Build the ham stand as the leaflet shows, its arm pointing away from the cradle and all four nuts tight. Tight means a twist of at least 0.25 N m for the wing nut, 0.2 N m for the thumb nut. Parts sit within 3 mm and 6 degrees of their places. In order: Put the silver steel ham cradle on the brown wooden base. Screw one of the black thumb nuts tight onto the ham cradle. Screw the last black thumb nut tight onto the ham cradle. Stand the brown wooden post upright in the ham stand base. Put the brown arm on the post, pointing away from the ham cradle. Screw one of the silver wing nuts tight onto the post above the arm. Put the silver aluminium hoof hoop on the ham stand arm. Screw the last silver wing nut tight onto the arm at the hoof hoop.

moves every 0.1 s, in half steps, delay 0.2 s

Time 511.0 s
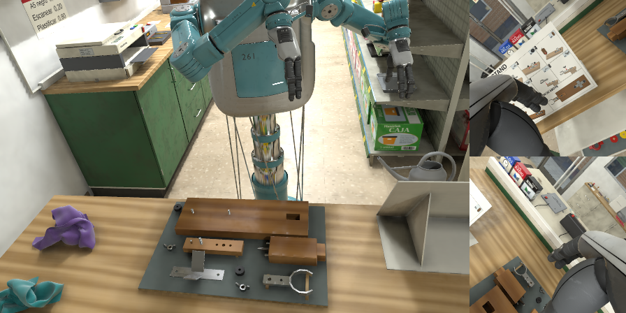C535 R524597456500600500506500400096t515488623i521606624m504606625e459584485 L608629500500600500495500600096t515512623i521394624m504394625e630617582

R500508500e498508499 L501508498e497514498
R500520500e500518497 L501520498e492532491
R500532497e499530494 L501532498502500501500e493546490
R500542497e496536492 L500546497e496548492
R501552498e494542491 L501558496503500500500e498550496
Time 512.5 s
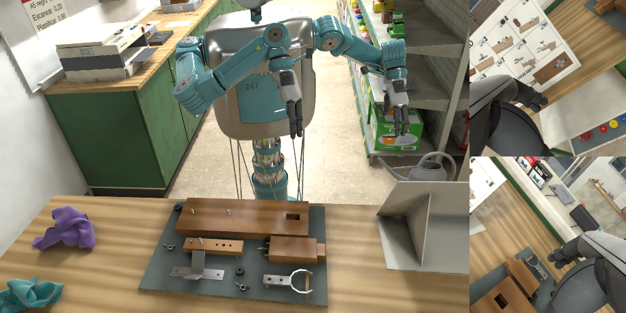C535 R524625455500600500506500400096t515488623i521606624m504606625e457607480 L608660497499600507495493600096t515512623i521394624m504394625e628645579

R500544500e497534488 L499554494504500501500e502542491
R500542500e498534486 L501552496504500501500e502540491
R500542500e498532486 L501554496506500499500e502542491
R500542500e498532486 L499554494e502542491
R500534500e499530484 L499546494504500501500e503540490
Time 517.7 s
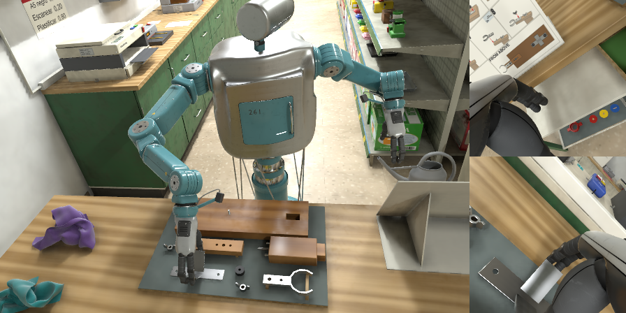C535 R450691398500600499484500401089t515495624i521600626m504599625e412640483 L608684495499599513495487599096t515512623i521394624m504394625e628665575

Rm500496500
hold
hold
R500474500e497482498
R502446501e495468496
R501420508
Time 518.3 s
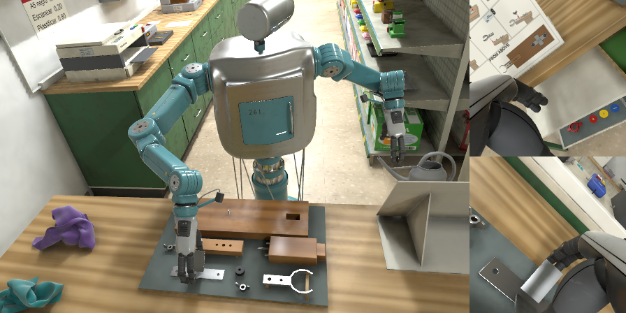C535 R450690398500600500484500401087t515496625i521598625m504597625e412640483 L608684495499599513495487599096t515512623i521394624m504394625e628665575

R503410520
R507422548
R512444577503500500500
R514476598
R516498605e454498535
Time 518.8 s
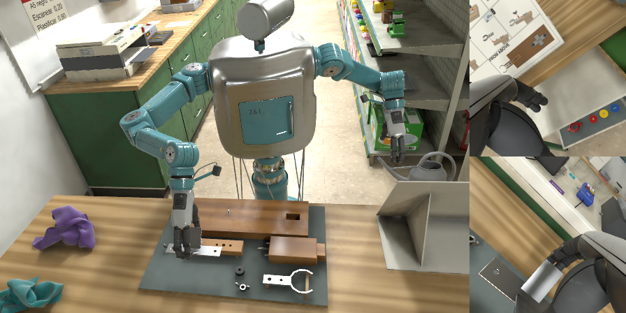C535 R451671405500600499484499401086t515496625i521598625m504597625e408632484 L608684495499599513495487599096t515512623i521394624m504394625e628665575

R517514608e456500535
R517516608
R515520606
R514522598
R511526576
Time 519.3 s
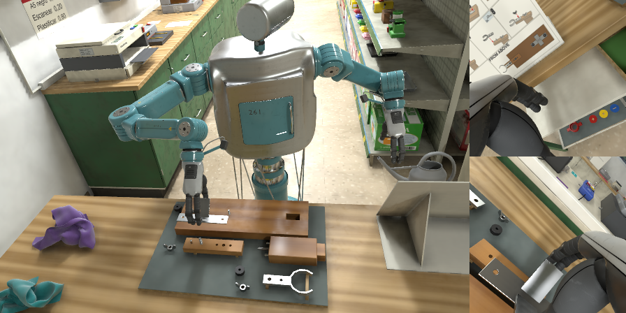C535 R455671433500600499484499401086t515496625i521598625m504597626e396631493 L608684495499599513495487599096t515512623i521394624m504394625e628665575

R507526550
R505518526
R503508510503500500500
hold
hold
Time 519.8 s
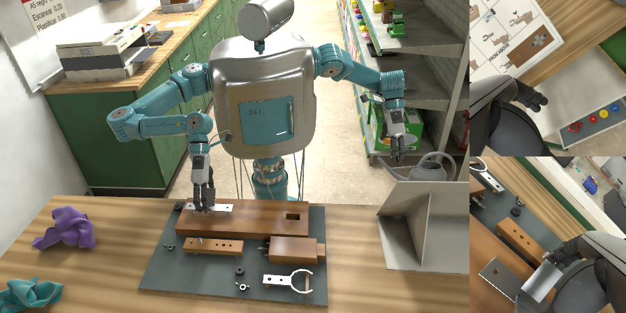C535 R457677448500600500483500401086t515496625i521598625m504597626e392634498 L608684495499599513495487599096t515512623i521394624m504394625e629665575

hold
R501502498501500498500
R500506497504502495500
R500508497504502495500
R500508500
R500508500
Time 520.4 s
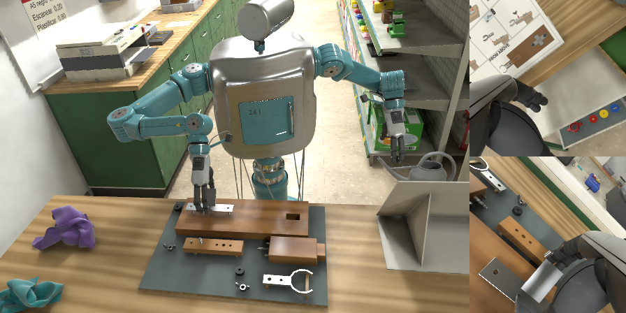C535 R457677447502600502483502401086t515496625i521598625m504597626e392635498 L608684495499599513495487599096t515512623i521394624m504394625e629665575

R500506500
R500504500
R500504500
R500506500
R500508500
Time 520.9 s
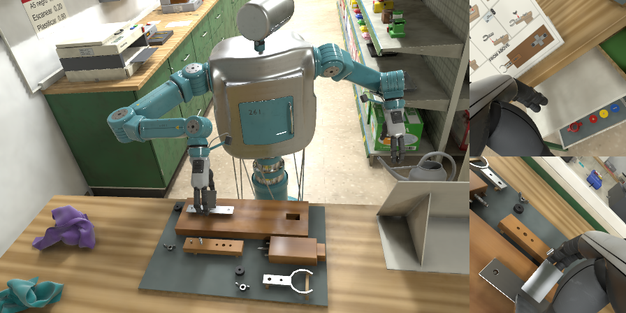C535 R457679447503600503483503402086t515496625i521598625m504597626e392635499 L608684495499599513495487599096t515512623i521394624m504394625e629665575

R500510500
R500510500
R500510500
R500510500
R500508500
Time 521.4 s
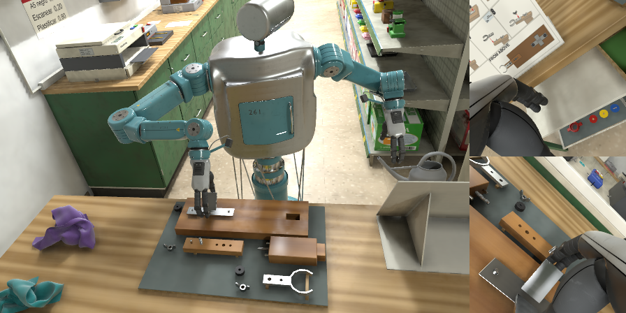C535 R457682447503600503483503402086t515496625i521598625m504597626e392636499 L608684495499599513495487599096t515512623i521394624m504394625e629665575

R500506500
R500504500
hold
hold
hold
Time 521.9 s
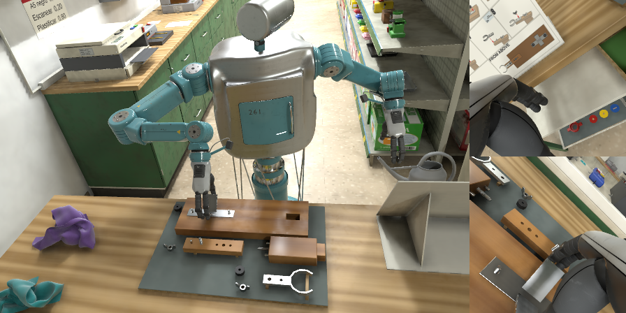C535 R457684447503600503483503402085t515496625i521598625m504595626e392637499 L608684496499599513495487599096t515512623i521394624m504394625e629665575

R500500500t500506501i499496501m501500500
Rt500499500i500499500m500499500
Ri500501500m500501500
Rt500499500i500502500m500502500
Rt500499500i500503500m500503500
Rt500498500i500502500m500504500
Rt500494499i500505499m500509500
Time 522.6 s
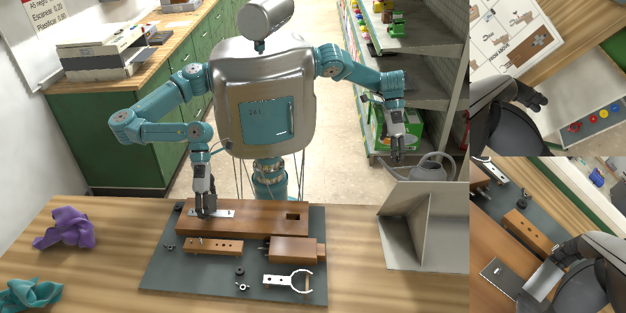C535 R457684447503600503483503402089t515494624i521600625m504596626e392637499 L608684495499599513495487599096t515512623i521394624m504394625e629665575

hold
hold
hold
R500486500e500486497
R501462498
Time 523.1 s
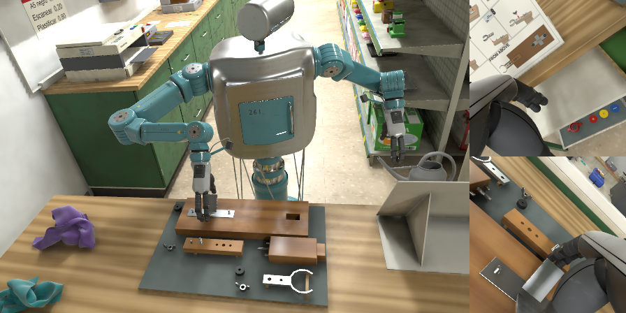C535 R457684447503600503483503402096t515488623i521606624m504606626e392637499 L608684495499599513495487599096t515512623i521394624m504394625e629665575

R508448479500488500500
R524450448500464500500
R534464421499446502500
R540482407497438500500
R542498401497436500500
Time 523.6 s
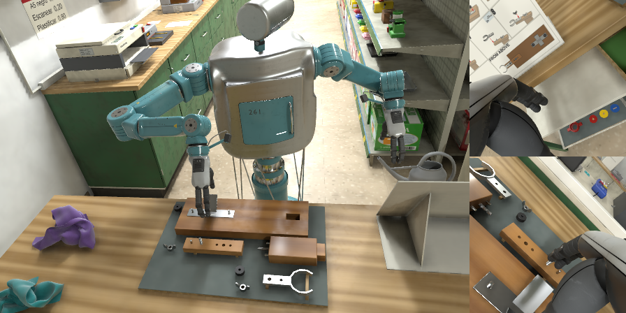C535 R460675442503600503494503400096t515488623i521606624m504606626e393633497 L608684496499599513495487599096t515512623i521394624m504394625e629665575

R543506400497436500500
R543508400496436499500e563500452
R542508401496438499500
R537510410496442499500
R531518428496452499500
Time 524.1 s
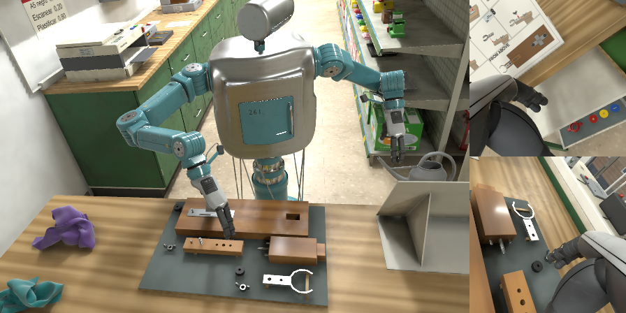C535 R471674417500600503550503413096t515488623i521606624m504606626e406633486 L608684495499599513495487599096t515512623i521394624m504394625e629665575

R526522439496460499500
R520526450497466500500
R514538468497474500500
R508544483497486500500
R502530494
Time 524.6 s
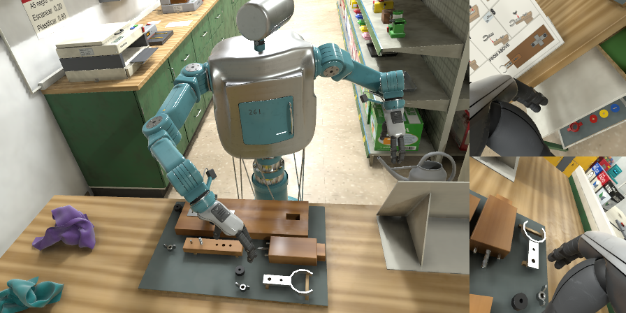C535 R478678398500600501581500442096t515488623i521606624m504606626e430634475 L608684495499599513495487599096t515512623i521394624m504394625e629665575

hold
hold
R498500499500500500500
hold
hold
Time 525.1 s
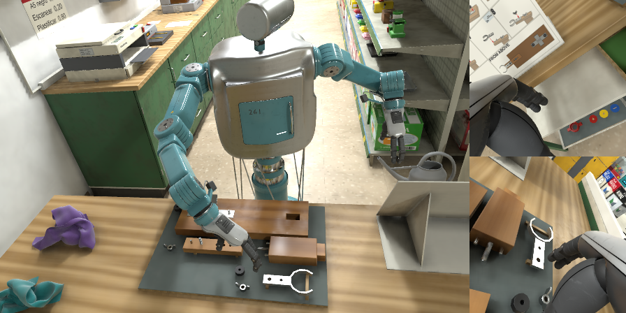C535 R480684396500600500585500447096t515488623i521606624m504606626e436635474 L608684495499599513495487599096t515512623i521394624m504394625e628665575

hold
Ri501500500
Ri502500500m501500499
Rm502500499
hold
Ri501500500
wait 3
R499510502t500507501i500494501m500497500
R497522500t500512501i500489501m500491500
R498526499t500515501i500485501m500487501
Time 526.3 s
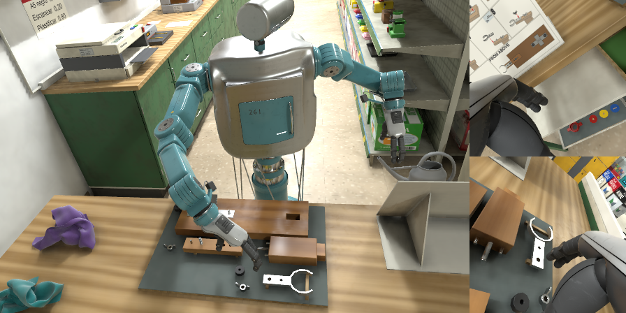C535 R479684396500600500585500447096t515488623i524606624m506606625e437635474 L608684495499599513495487599096t515512623i521394624m504394625e628665575

R500526500t500513500i500488500m500487500
R502526501t500513500i500488500m500488500
R500526500t500513500i500488500m500488500
R501526498t500514500i500488500m500488500
R500526500t500505500i500490500m500488500
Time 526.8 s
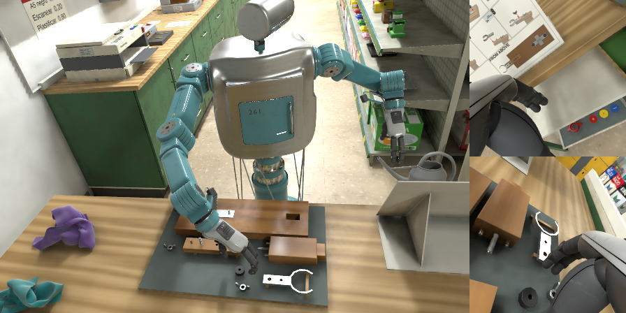C535 R479690396500600500585500447067t515506624i524587625m506590625e438638474 L608684495499599513495487599096t515512623i521394624m504394625e628665575

R500524500t500503500i500495500m500495500
R500522500t500502500i500497500m500495500
R500514500
Rt500500499m500499500
Rt500506499i500496499m500497499
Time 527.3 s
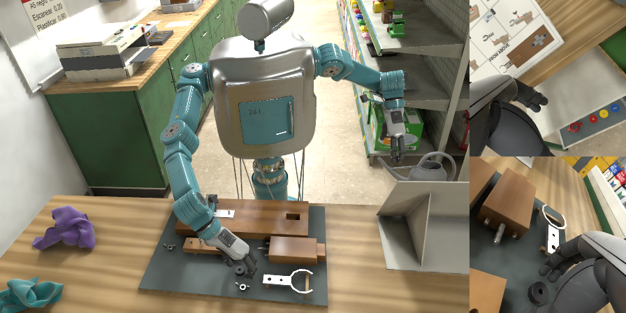C535 R479696396500600500585500447043t515517624i524574625m506576625e440641475 L608684495499599513495487599096t515512623i521394624m504394625e628665575

Rt500504500i500497500m500496500
Rt500509500i500492500m500491500
Rt500510501i500489501m500489501
Rt500510500i500490500m500489500
Rt500505500m500495500
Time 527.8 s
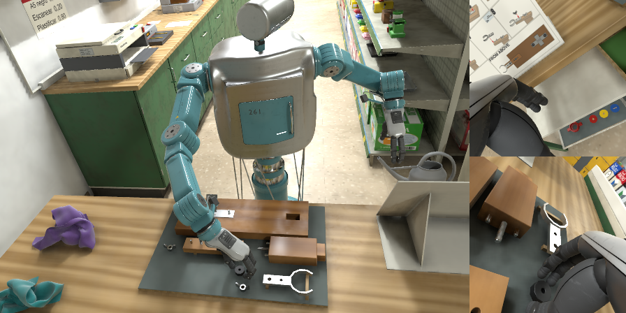C535 R479697396500600500585500447028t515525624i524568625m506568625e441641475 L608684495499599513495487599096t515512623i521394624m504394625e628665575

Rt500503499i499498499m500498499
Rt501510497i499496498m500496497
Rt501517494i499493497m500493496
hold
Rt501517495i499491498m500491497
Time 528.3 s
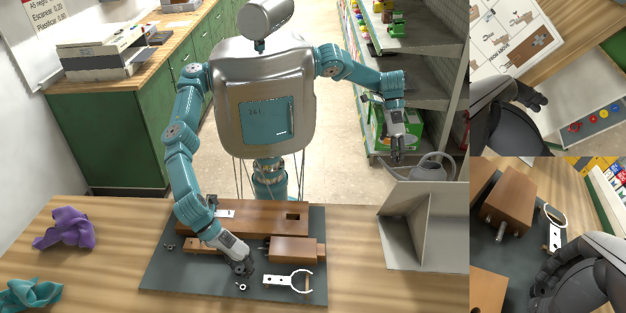C535 R479697396500600500585500447019t515529624i524562625m506564625e441641475 L608684495499599513495487599096t515512623i521394624m504394625e628665575

Rt501516496
hold
hold
hold
R499476504500498500500
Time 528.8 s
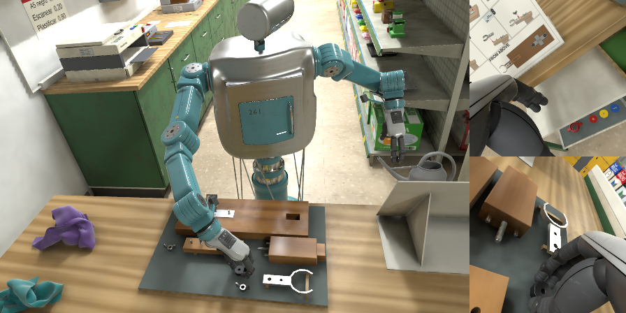C535 R479697396500600500585500447018t515529624i524561626m507564625e440641475 L608684495499599513495487599096t515512623i521394624m504394625e628665575

R498452513500496500500
R494446541500486500500e423488512
R490456573500476500500e403494522
R485468596500470500500
R485476606503468500500t502517494
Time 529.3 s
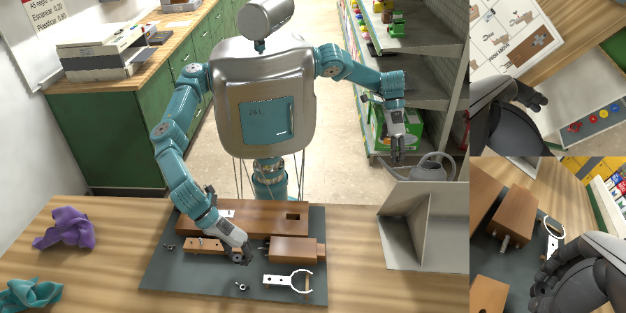C535 R478688402500600499588500453018t515529624i524561626m507564625e432639476 L608684495499599513495487599096t515512623i521394624m504394625e628665575

R486482609503468500500
R484484608503468500500
R484486608503468500500
R486488602501468498500e447498538
R489500582503474500500e459496532
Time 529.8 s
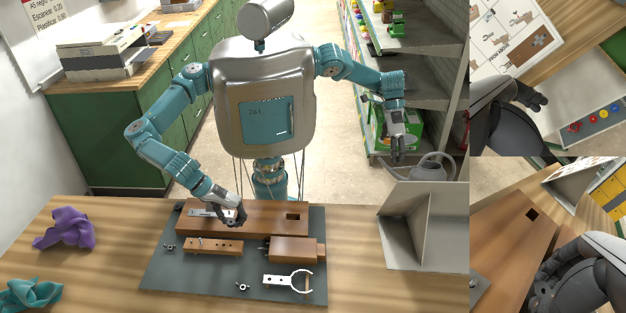C535 R474682429499600499598500479018t515529624i524561626m507564625e408641486 L608684495499599513495487599096t515512623i521394624m504394625e628665575

R492510557503482500500
R496510529
hold
hold
Rt503516495m499490496
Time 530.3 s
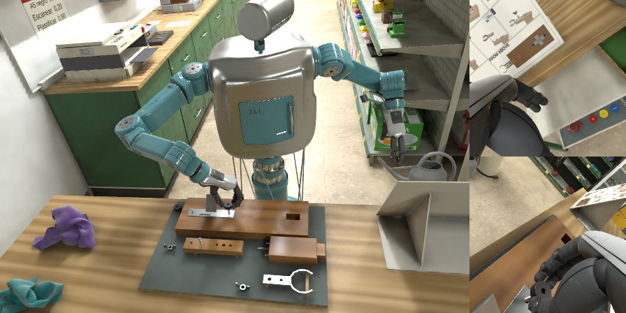C535 R472683445500600500600500496018t515529624i524561626m507564625e398641494 L608684495499599513495487599096t515512623i521394624m504394625e628665575

hold
R500502500
R500504500
R498506499
R498508499
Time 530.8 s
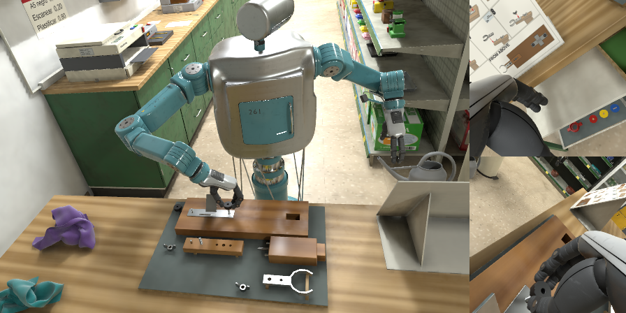C535 R472683445500600500600500495018t517529624i524561626m506563625e399641494 L608684495499599513495487599096t515512623i521394624m504394625e628665575

R500508500500498500500
R500506500
R500504500
R500506500t500516495
R500506500
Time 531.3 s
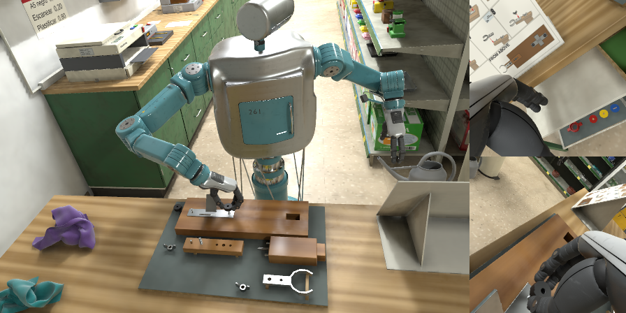C535 R472685445500600500600500496018t517529624i524561626m506563625e399642494 L608684495499599513495487599096t515512623i521394624m504394625e628665575

R500508500
R500508500
R500508500
R500508500
R500506500
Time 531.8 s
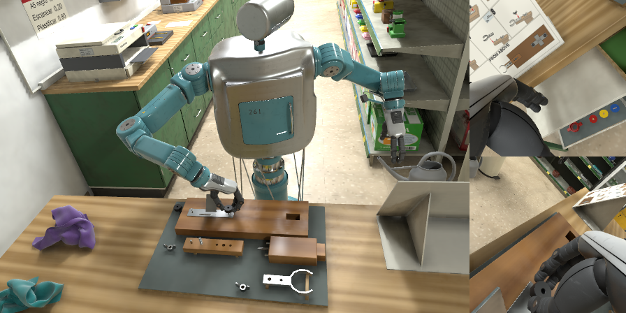C535 R472687445500600500600500496018t516529624i524561626m506563625e399643494 L608684495499599513495487599096t515512623i521394624m504394625e628665575

R500504500
hold
hold
R500500500500540500500
R500500500500580500500t501518495
R500500500500596500500
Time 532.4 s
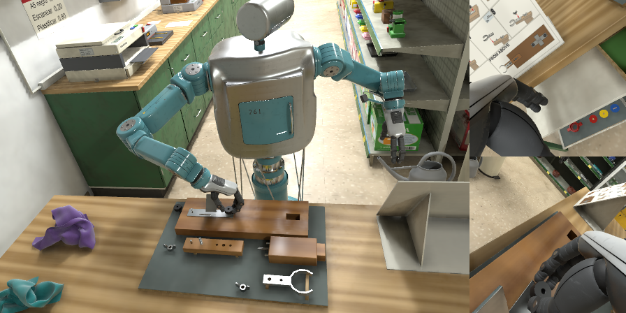C535 R472688445500600500600500496018t516529624i524561626m506563625e399643494 L608684495499599513495487599096t515512623i521394624m504394625e628665575

R500500500500596500500
R500500500498598499500
R500500500498604499500
R500500497500610500500
R500500497500614500500
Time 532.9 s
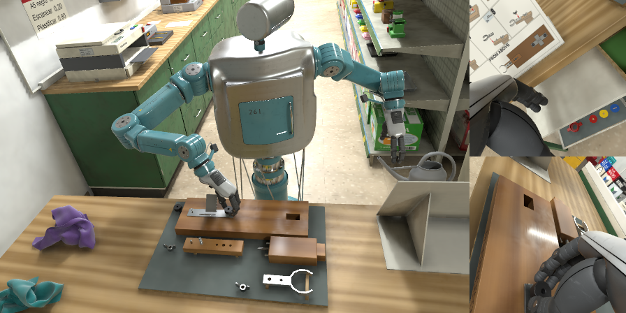C535 R472688445500600500567500425018t515529624i524561626m506564625e393643500 L608684495499599513495487599096t515512623i521394624m504394625e628665575

R498500499499606502500t501512497i499494498m500493498
R496500495499566502500t500504499i500498499m500498499
R498500489t500499500i500501500m500501500
R508500486i500502500m500502500
R519502482t501501499i500504500m500503500
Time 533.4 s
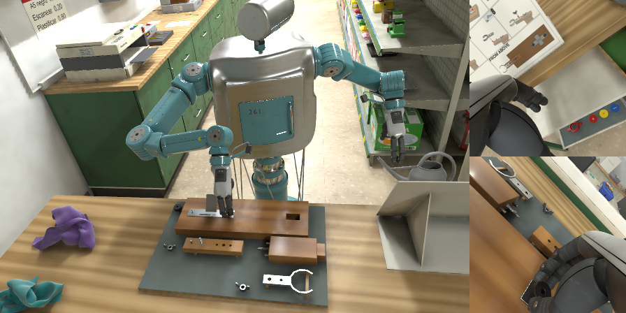C535 R472688444501600500485500401019t515528624i525561625m507564626e406650491 L609684495499599513495487599096t515512623i521394624m504394625e628665575

R521502476t501502499i500504500m500504500
R512500474
R496500475500500500500t501504499m500501500
R486500479
R475500484t499503499
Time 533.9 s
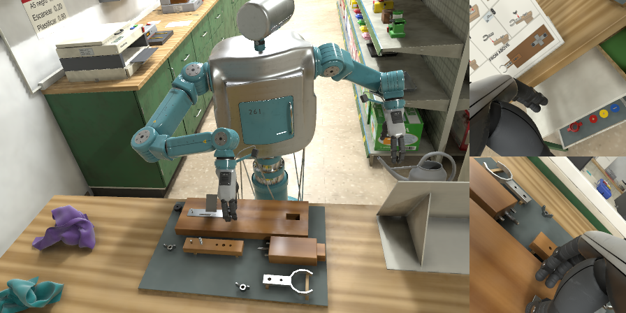C535 R475688440500600500484500401028t516523624i525565625m507568625e410651488 L609684495499599513495487599096t515512623i521394624m504394625e628665575

R468500493t497504499
R462502504t493504499
R462502514
R472504524t488496501
R487506530t491492502
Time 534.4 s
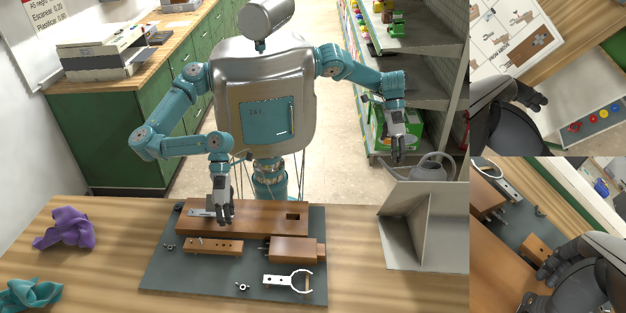C535 R470688436501600499483499401020t524531622i525565625m507567625e407650490 L609684495499599513495487599096t515512623i521394624m504394625e628665575

R504502528t494491502
R513500522t499493501
R524500515t503499501i500503500
R531500506t505501501i499502500
R534500495e528500479
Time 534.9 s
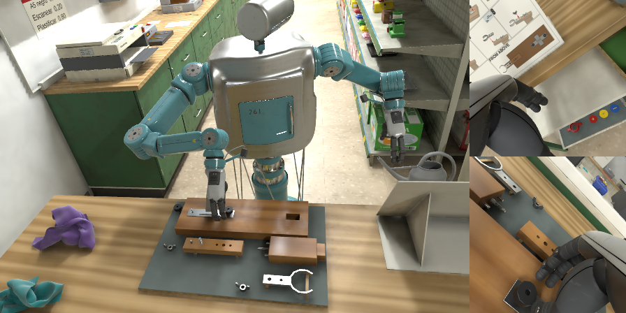C535 R468688442500600500483500401026t510525624i525565625m507567625e403650493 L608684495499599513495487599096t515512623i521394624m504394625e628665575

R530500487t505504500
R521500478
R510500473t504507499
R496500475
R486500479t500504499
